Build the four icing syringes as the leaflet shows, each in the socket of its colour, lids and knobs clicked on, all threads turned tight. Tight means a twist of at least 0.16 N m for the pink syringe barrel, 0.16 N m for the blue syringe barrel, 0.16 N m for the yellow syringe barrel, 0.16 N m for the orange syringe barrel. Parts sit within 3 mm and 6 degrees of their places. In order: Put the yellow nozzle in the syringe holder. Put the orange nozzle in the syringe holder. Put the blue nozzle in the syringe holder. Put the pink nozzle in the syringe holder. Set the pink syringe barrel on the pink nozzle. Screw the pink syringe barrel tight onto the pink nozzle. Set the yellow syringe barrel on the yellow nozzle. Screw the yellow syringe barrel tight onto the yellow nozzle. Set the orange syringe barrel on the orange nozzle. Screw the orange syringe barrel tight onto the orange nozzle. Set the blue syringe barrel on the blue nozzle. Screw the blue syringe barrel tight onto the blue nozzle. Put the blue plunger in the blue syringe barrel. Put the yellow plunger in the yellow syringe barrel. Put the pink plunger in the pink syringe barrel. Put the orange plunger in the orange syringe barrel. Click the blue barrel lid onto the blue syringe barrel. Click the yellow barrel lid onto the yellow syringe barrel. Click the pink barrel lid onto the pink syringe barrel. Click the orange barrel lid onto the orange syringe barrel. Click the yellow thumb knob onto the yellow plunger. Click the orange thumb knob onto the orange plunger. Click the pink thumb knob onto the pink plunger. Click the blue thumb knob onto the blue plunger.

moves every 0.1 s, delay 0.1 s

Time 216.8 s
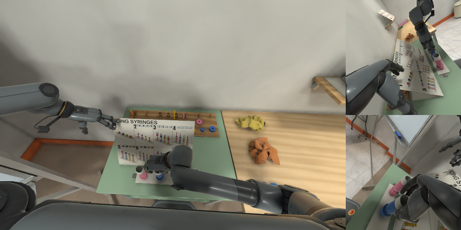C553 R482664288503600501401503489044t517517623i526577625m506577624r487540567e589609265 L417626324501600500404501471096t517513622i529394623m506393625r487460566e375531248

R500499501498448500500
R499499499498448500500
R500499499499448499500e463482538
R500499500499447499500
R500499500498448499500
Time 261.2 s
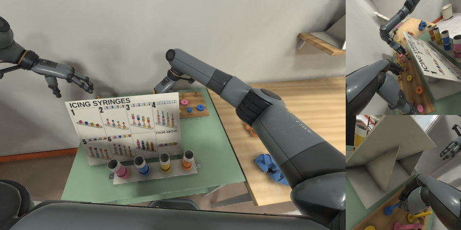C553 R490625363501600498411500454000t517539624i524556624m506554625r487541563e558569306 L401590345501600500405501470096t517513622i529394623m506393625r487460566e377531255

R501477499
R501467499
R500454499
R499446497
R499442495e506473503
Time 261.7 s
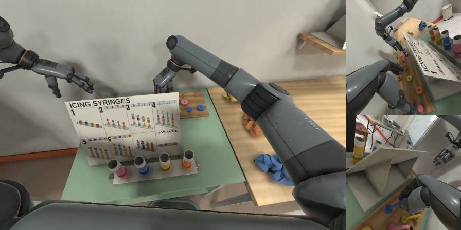C553 R490608363501600499411501454000t517538624i524556624m506554625r487541562e561562307 L401590345501600500405501470096t517513622i529394623m506393625r487460566e376531255

R499441493500500500500
R498440491
R497441489
R496441484e501474500
R495444479e503475499
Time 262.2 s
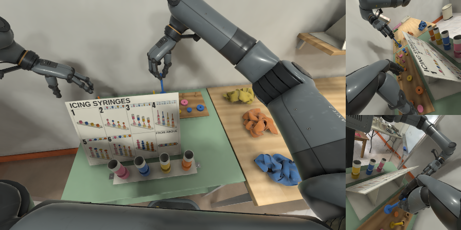C553 R489575358501600499411501454000t517538624i524556624m506554625r487541562e563547308 L401590345501600500405501470096t517513622i529394623m506393625r487460566e377531255

R494451471e507479498
R492459464
R490475457
R488490452
R488507449t501505499r500501499e518508497
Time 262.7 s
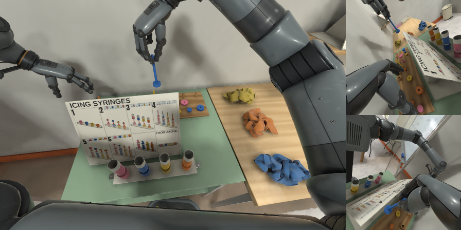C553 R484554340502600500411501455000t517538624i524556624m506554625r487541562e569542307 L401590345501600500405501470096t517513622i529394623m506393625r487460566e377531255

R487519447e519513496
R487527447r500500499e515516497
R488531448i500497499r500500499e513516497
R488533449
R488533450
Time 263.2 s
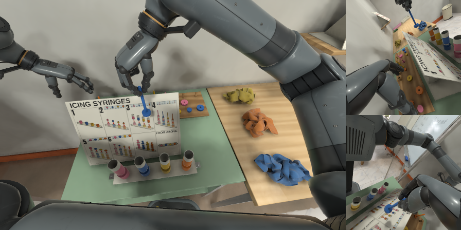C553 R476569308502600500411502455000t517539624i524556624m506554625r487541561e577550305 L401590345501600500405501470096t517513622i529394623m506393625r487460566e377531255

R488533453
R489532456
R491529464
R494525473
R497519484
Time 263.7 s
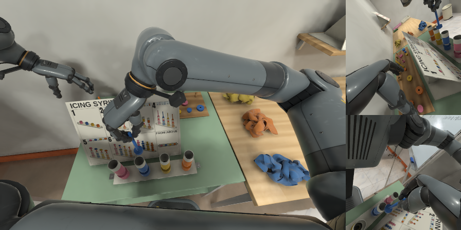C553 R471584288502600499411501455000t517539624i524556624m506554625r487541561e577557305 L401590345501600500405501470096t517513622i529394623m506393625r487460566e377531255

R499514493
R500509498
R500505500
R500502501
hold
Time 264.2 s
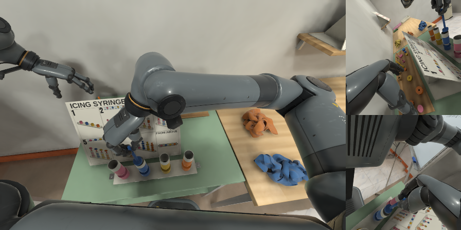C553 R470590285502600499411501455000t517539624i524556624m506554625r487541561e577559304 L401590345501600500405501470096t517513622i529394623m506393625r487460566e377531255

hold
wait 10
R500501501
R501502503e502497500
R501504503
R500504501
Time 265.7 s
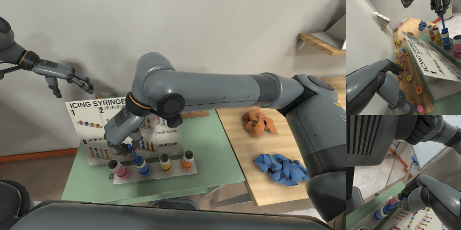C553 R471590286502600499411501455000t517539624i524556624m506554625r487541561e578558304 L401590345501600500405501470096t517513622i529394623m506393625r487460566e377531255

R500504500
R500504500
R500504500
R500504499
R501503499
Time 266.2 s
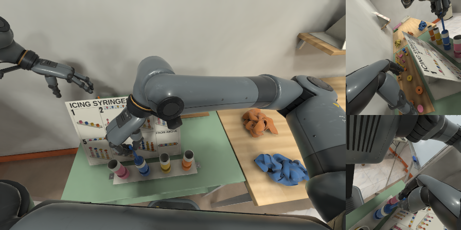C553 R471592286502600499411501455000t517539624i524556624m506554625r487541561e578559304 L401590345501600500405501470096t517513622i529394623m506393625r487460566e377531255

hold
hold
R500500500
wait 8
R500500500
hold
hold
R500505500 L503501501500501500500t500490502i499508501m500504500
R500511499 L507502503t500485502i499513501m500510500
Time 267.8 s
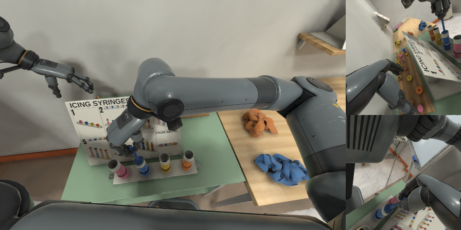C553 R471593286502600499411501455000t517539624i524556624m506554625r487541561e578559304 L401590345501600500404501470096t517512622i529395624m506393625r487460566e377531255

R501519499 L513503507500502500500t500484501i499514501m500512500
R501526500 L518504510500503500500t500489500i499512500m500512500
R501529500 L524506512500503500500t500489500i499512500m500512500
R500527499 L530507514500504500500t500487500i499511500m500512500
R500521499 L534508517500505501500t500486500i499512500m500512500
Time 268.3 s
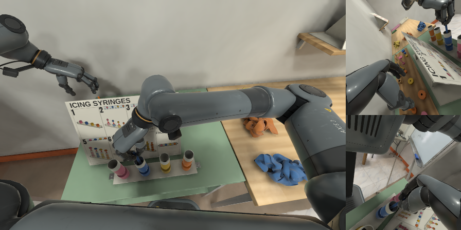C553 R471605286502600499411501455000t517539624i524556624m506554625r487542561e579566303 L410592350501600500403501475059t517490624i527417625m506412625r487460566e378534263

R501513499 L538509520500505500500t500489500i499512500m500512500
R501507500t499505498m500498499r500500501 L540510521500505500500t500491500i499511500m500512500
R501504500t500504499i500498500m500499500 L540511520500505500500t500496500i499506500m500512500e513508531
R500502500t500501500i500499500r500499500 L540511520501506500500t500497500i500504500m500505500
Rt500499500i500501500m500500499r500500499 L540510520501506500500t500500499
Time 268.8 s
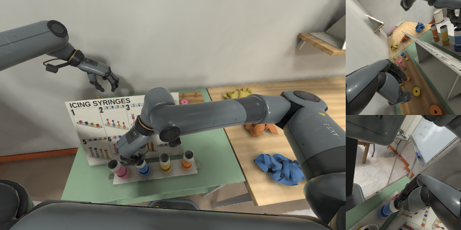C553 R471611286502600499411501455000t517538624i524556625m506554625r487541561e579568302 L433598362500600499401500486027t517476624i525433625m506431625r487460566e384540279

Rt500499500m500501500 L541510520501505500500t500495499i500503499m500502499
Rt500498500i500502500m500502500 L541510521501505500500t500498500i500500499m500503500
Rt500497500i500503500m500503500 L540511521500506500500t500497500i500501500m500502500
R500499500t500494500i501506500m500508500r500500501 L540512520500506500500t500493499i500503500m500504499r500500498e529510529
R500494500t500491500i501510500m500511500r500499504 L538513519501505500500t500501500i500499500m500501500r500500501e530507527
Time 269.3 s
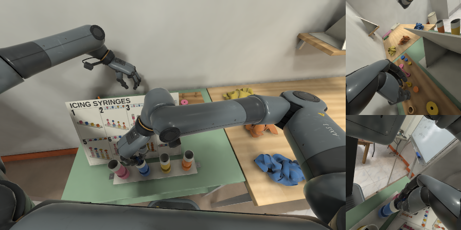C553 R471611286502600499411501455006t517535624i525559625m506557625r487541560e579568302 L453604373500600499400500496022t517472623i525435624m506433625r487460566e398547296

R501488500i501507500m500508500r500499505 L536513518501505500500t500502500i500498500m500499500r500500501
R503481501i500503500 L531513516501504500500
R507476504r500500502 L526512513501503500500
R518479510 L519511509501503500500
R530485517500501500500r500500501 L513510506
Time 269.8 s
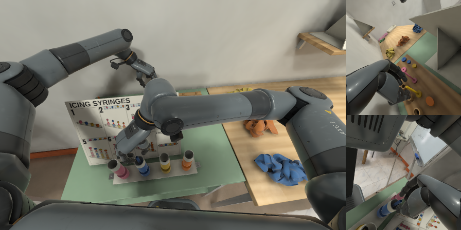C553 R473602287502600499411501455023t517527624i525566625m506566625r487540566e583563301 L470610381500600500400500504023t517473623i525434624m506433624r487460567e413551306

R541489525 L507509504
R548491529500501499500e539490478 L503506502
R551492531500502499500e539491474 L501504500
R551494531e535492473 L500503499
R552495532e532491473
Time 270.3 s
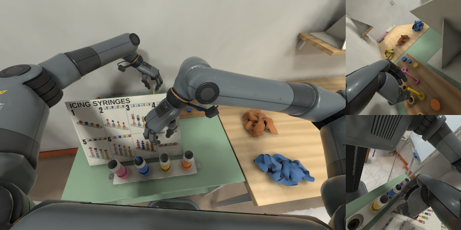C553 R497597301501600499410501457023t517527624i525566625m506566625r487540566e603560289 L473615383500600500400500505023t517473623i525434624m506433624r487460567e415554307

R552495532500501499500
R552496532499502499500
R553496533
R553496533500502500500
R552496532
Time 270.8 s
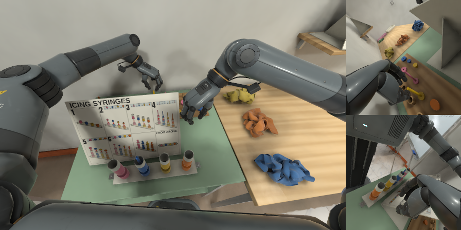C553 R526594318501600498409500459023t517527624i525566625m506566625r487540566e615556276 L473614383500600500400500505023t517473623i525434624m506433624r487460567e415553307

R552496532500501499500e507492490 L500500500
R549497531500501499500
R543497527500501499500
R535498521500501499500
R525498515500501499500
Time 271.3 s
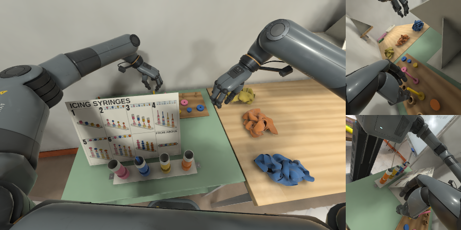C553 R553592335500600498408499461023t517527624i525566625m506566625r487540566e617554273 L473615383500600500400500505023t517473623i525434624m506433624r487460567e415554307

R516499510
R508499505
hold
hold
hold
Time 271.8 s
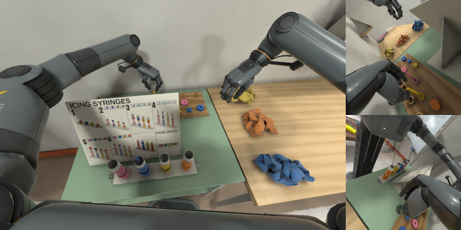C553 R558592338501600498408500462023t517527624i525566625m506566625r487540566e617554273 L473615383500600500400500505023t517473623i525434624m506433624r487460567e415554307

L500504500
L500510501
L500514501
L500516500
L500514500
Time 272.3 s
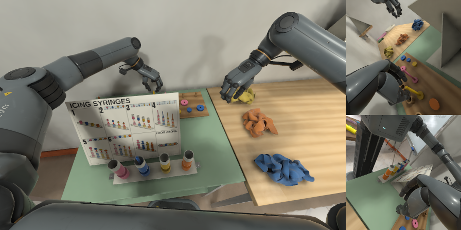C553 R558592338501600498408500462023t517527624i525566625m506566625r487540566e617554273 L472619383500600500400500505023t517473623i525434624m506433624r487460567e416556308

L500510500t500498500i500502500m500502500
L500505500t500496500i500504500m500504500
L500503500m500504500
Lt500497500i500504500m500505500
Lt500497500i500504500m500505500
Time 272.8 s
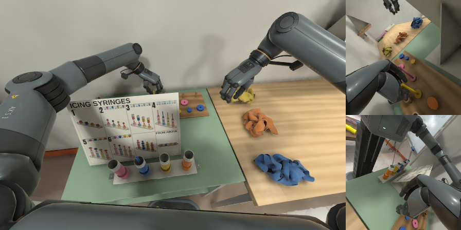C553 R558592338501600498408500462023t517527624i525566625m506566625r487540566e617554273 L473624383500600500400500505015t517469623i525437624m506437624r487460567e417558308

Li500504500m500505500
Lt500497500i500504500m500505500
Lt500497500i500504500m500505500
Lt500497500i500505500m500505500
Lt500497500i500505500m500505500
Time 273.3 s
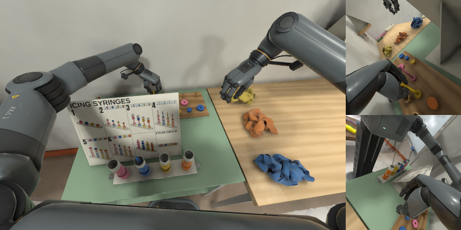C553 R558592338501600498408500462023t517527624i525566625m506566625r487540566e617554273 L473623383500600500400500505003t517465623i524444625m506446625r487460567e417558308

Lt500499500m500503500
Lt500497499i500501499m500501499r500500499
L500499499m500500499r500500497
L500494499t500495499i500502499m500501499
L500487500r500500497
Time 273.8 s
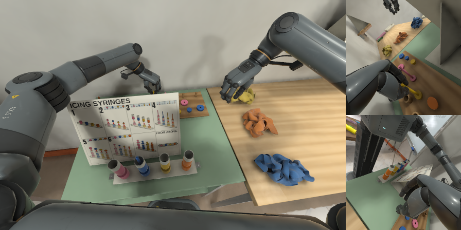C553 R558592338501600498408500462023t517527624i525566625m506566625r487540566e617554273 L473623383500600500400500505001t517464623i524445625m506448624r487460565e416558308

L501476500500501500500i500504499e498487500
L502466499e497482500
L507455497499502500500m500502500r500499498e497479500
L512448494499503500500e500478499
L522448490500506500500e504477500
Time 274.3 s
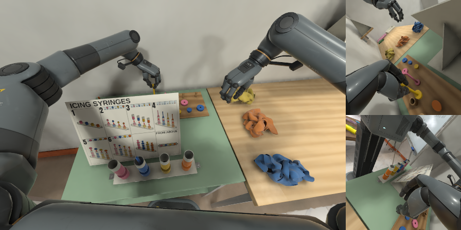C553 R558592338501600498408500462023t517527624i525566625m506566625r487540566e617554273 L475606382500600500400500507000t516464623i524445625m506448625r487459562e415549308

L531454486500508500500e509481502
L540467481499511500500e515487504
L546480475499514500500e518491505
L547490471500516500500t502495499
L546494468500517500500
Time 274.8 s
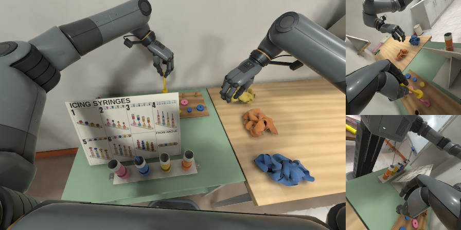C553 R558591338501600498408500462023t517527624i525566625m506566625r487540566e617554273 L494586372500600500404500527000t516464623i524446625m506449625r487459561e423541310

L542496465500517499500
L538496461500518499500e516497505
L532495457499520500500
L526495454499521500500
L517496451500521500500
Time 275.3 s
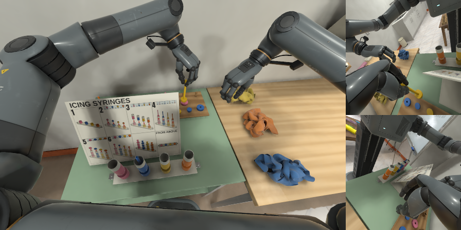C553 R558591338501600498408500462023t517527624i525566625m506566625r487540566e616554273 L516584348500600500422500562000t517463624i524445625m506449625r487459561e430541312

L508496449500521500500e497497499
L498495449499521500500e491495497
L490495449499521500500e488498497
L483496449499520500500e482500495
L478496450499518500500e478499493
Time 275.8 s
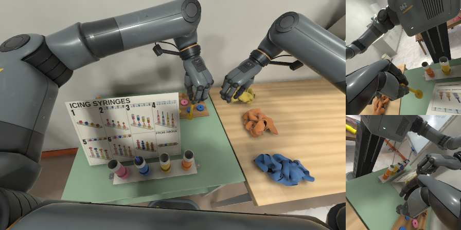C553 R558592338501600498408500462023t517527624i525566625m506566625r487540566e617554273 L514582320500600500452499588000t517463624i524445625m506449625r487459561e425540311

L472496452499517500500e475498491
L468496453499517500500e473497489
L466497456499515500500e474498488
L465500460499513501500e473498486
L469505467499511501500
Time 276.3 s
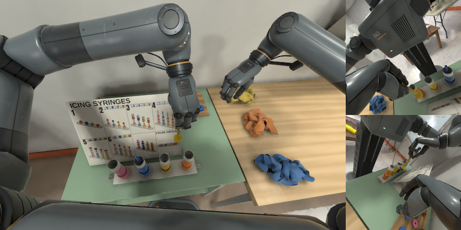C553 R558591338501600498408500462023t517527624i525566625m506566625r487540566e617554273 L497581295500600501480499598000t517463624i524445625m506449625r487459561e411538305

L476509475499508500500
L486511486499505500500
L494512495
L498509499
L500505500
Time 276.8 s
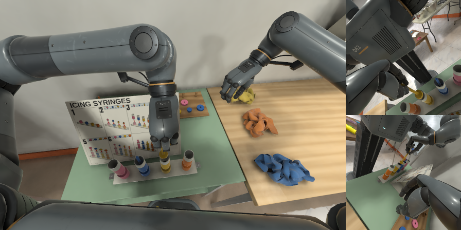C553 R558591338501600498408500462023t517527624i525566625m506566625r487540566e617554273 L490586288500600500488500599000t517463624i524445625m506449625r487459561e405540301

L500502500
hold
hold
hold
L501501500
L503502499
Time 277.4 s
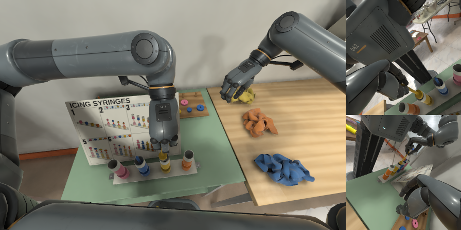C553 R558591338501600498408500462023t517527624i525566625m506566625r487540566e617554273 L490587288500600500488500599000t517463624i524445625m506449625r487459561e405541301

L503503498
L502504499
L500505500
L499505500
L500505500
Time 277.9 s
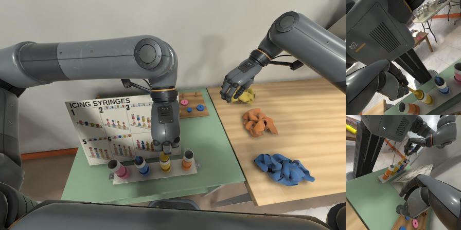C553 R558591338501600498408500462023t517527624i525566625m506566625r487540566e617554273 L491589288500600500488500599000t517463624i524445625m506449625r487459561e406542302

L500504500
L500503500
hold
hold
hold
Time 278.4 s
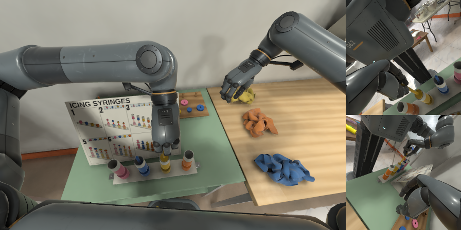C553 R558591338501600498408500462023t517527624i525566625m506566625r487540566e617554273 L491591288500600500488500599000t517463624i524445625m506449625r487459561e406543302

R495501503500501500500 L500505500
R489503507500502500500 L500511500
R481506512500504500500 L499520500e501507501
R473508516500505500500 L499527500e501507501
R464510522500507500500 L499529500e501510501
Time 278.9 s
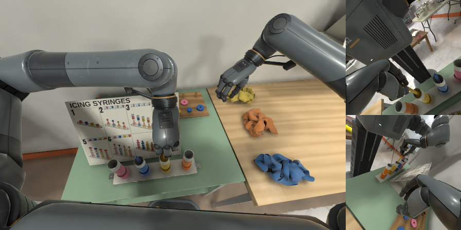C553 R552593341501600498406500466023t517527624i525566625m506566625r487540566e613556279 L491598288499600500488500599000t517463624i524445625m506449625r487459561e406546303

R456511526501508500500e476507528 L499527499
R452512529501509500500e472505529 L499520499
R451513530501509500500 L499513500
R450514529501509500500 L499507500
R451514529501509500500 L500504500t500496499i500502500m500500499
